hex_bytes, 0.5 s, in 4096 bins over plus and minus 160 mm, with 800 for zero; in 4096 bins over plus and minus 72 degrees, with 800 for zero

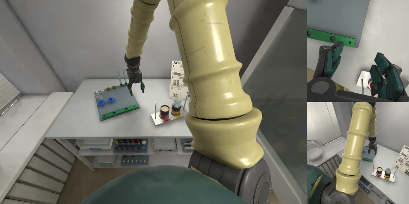R -114 538 642, 0 100 0, 93 0 36, 69. Head -39 45. Camera 706, 0 71 70, 100 0 0

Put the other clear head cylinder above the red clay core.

B9D31A90E80080080061A800800
